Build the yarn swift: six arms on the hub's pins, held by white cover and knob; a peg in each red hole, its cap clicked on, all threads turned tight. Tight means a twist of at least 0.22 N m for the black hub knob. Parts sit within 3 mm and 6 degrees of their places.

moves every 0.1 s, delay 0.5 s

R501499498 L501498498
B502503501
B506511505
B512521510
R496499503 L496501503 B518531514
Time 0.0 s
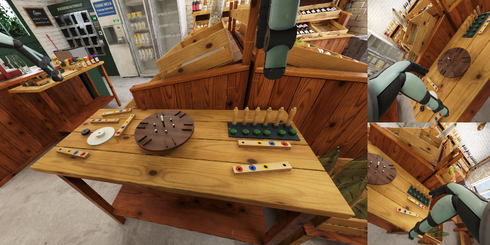C537 R522509287500600500536500593081t513490603i518589604m503590605e580491241 L428518310500600500463500407081t513510603i518411604m503410605e376527261 E523522

B523540518
B527547521
B530552523
B531555525
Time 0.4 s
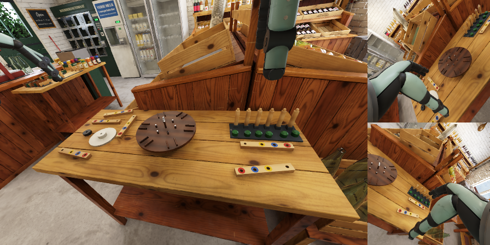C537 R522509288500600500536500593081t513490603i518589604m503590605e580491241 L428517311500600500463500407081t513510603i518411604m503410605e377527262 E523522

B531555525
B531554525
B529551523
B526545520
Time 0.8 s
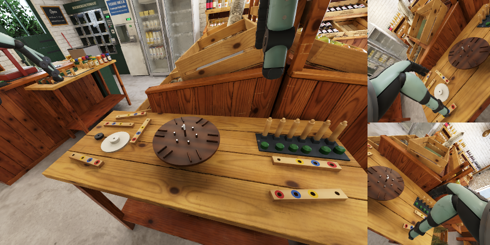C537 R522509288500600500536500593081t513490603i518589604m503590605e579491242 L428518311500600500463500407081t513510603i518411604m503410605e376527261 E523522

B522537517
B516528513
B510518508
B505508504
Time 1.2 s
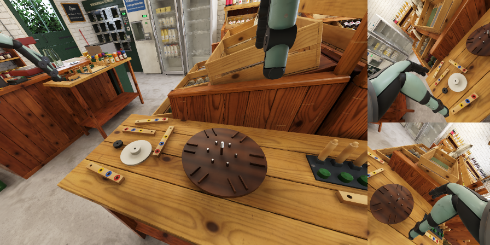C538 R522509287500600500536500593081t513490603i518589604m503590605e582490237 L428518310500600500464500407081t513510603i518411604m503410605e379526259 E523522

hold
hold
hold
hold
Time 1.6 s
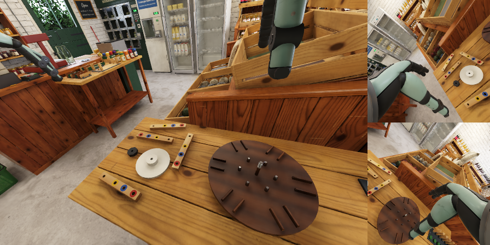C538 R523509286500600500536500593081t513490603i518589604m503590605e582490239 L429518310500600500463500407081t513510603i518411604m503410605e378526260 E523522

hold
hold
hold
hold
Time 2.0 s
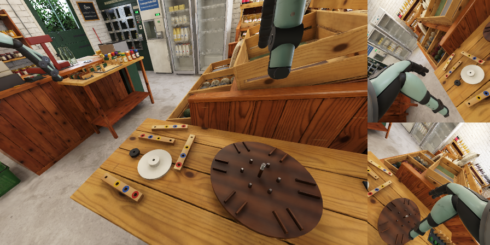C537 R522509287500600500536500593081t513490603i518589604m503590605e580491242 L428518310500600500463500407081t513510603i518411604m503410605e376527261 E523522

hold
hold
R500495498e499494495 L500494498
R500488496501500500500e498483487 L500488496e500491500
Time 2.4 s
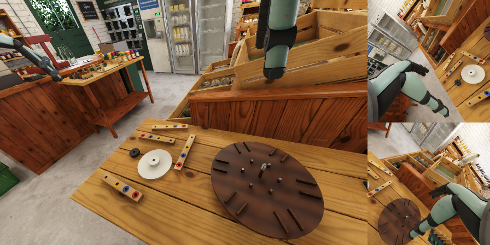C537 R522509287500600500536500593081t513490603i518589604m503590605e580490241 L428518310500600500463500407081t513510603i518411604m503410605e377527261 E523522

R500481495e497474484 L500481495501500500500e498484498
R499476494e495470484 L499475495e498478497
R500472496e494469484 L500472496e500475499
R501473499e494471486 L501473498e501474500
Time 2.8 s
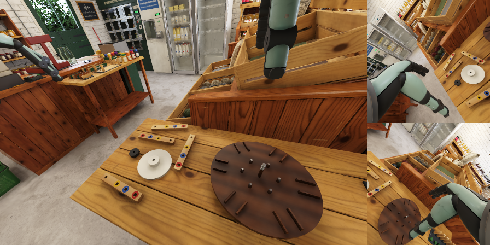C537 R522509287500600500536500593081t513490603i518589604m503590605e580490240 L428518311500600500463500407081t513510603i518411604m503410605e377527261 E523522

R502477500e495474490 L501476500e499475496
R502480500e496476492 L501478500e498476494
R501480499501500500500e496477493 L501479499501500500500e498477494
R500479499e496477493 L501478498e498477495
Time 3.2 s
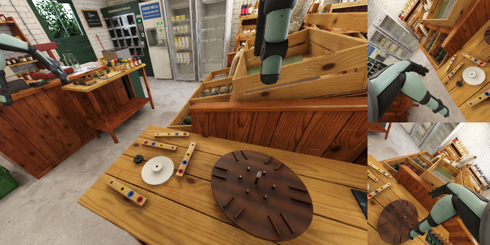C534 R524510292500600501537499593081t513490603i518589604m503590605e580488238 L430519316500600501463501407081t513510603i518411604m503410605e379529268 E523522

R501479499e496477493 L501478498e499476495
R501480499500500500500e496478494 L501479499500500500500e499476495
R501480499e495478494 L501479499e499476495
R501481500e496478495 L501480500e499476495
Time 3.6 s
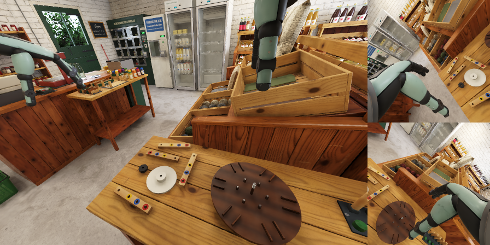C531 R528513300500600501537499593081t513490603i518589604m503590605e581490240 L434522324500600501462501407081t513510603i518411604m503410605e382532274 E523522

R502479500e496478495 L502479500e499475495
R502479500500500500500e495478495 L501479499500500500500e500475495
R502482499e495479495 L501482499e499477496
R501486500e497480496 L501486500e498480495
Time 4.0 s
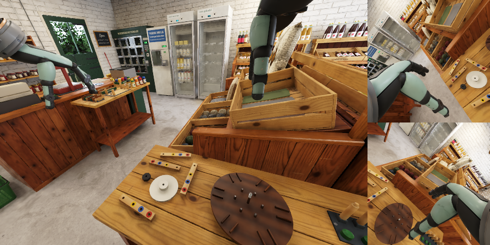C529 R530515305500600501538499593081t513490603i518589604m503590605e581490242 L436524329500600501462501407081t513510603i518411604m503410605e384531277 E523522

R501492500500500501500e499486498 L502491500500500500500e498486497
R501498500
R502499500500500500500
L501498500
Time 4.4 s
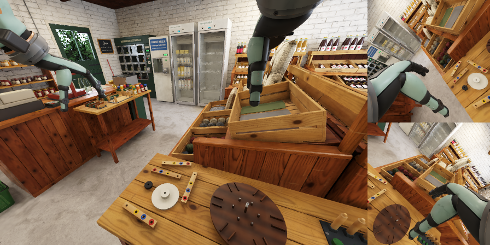C527 R532517311501600500538499593081t513490603i518589604m503590605e582491244 L439526335500600500462500408081t513510603i518411604m503410605e385531280 E523522

hold
hold
E493503
E472514
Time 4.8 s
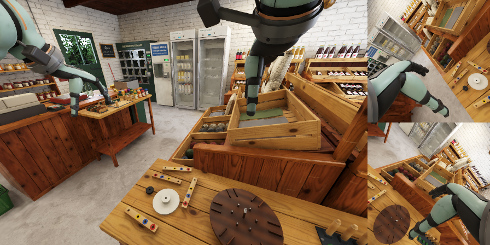C526 R534521313500600500538500593081t513490603i518589604m503590605e583491246 L440529338500600500462500408081t513510603i518411604m503410605e386531282 E523522

E444527
E423537
E423536
E444526
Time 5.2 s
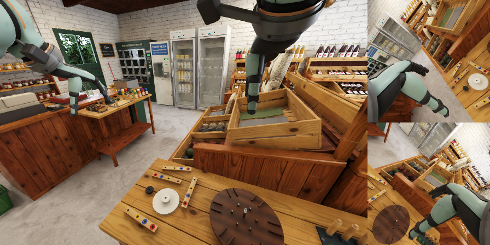C527 R532520314500600500536500593081t513490603i518589604m503590605e582491246 L438529337500600500463500407081t513510603i518411604m503410605e385531280 E522522

hold
hold
hold
hold
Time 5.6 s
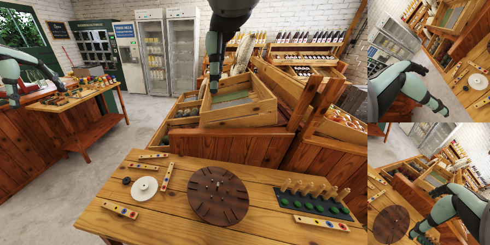C534 R509517319500600500511500599081t513490603i518589604m503590605e575488267 L412526317500600500489500401081t513510603i518411604m503410605e376528248 E507529

hold
hold
hold
R501500498499500501500
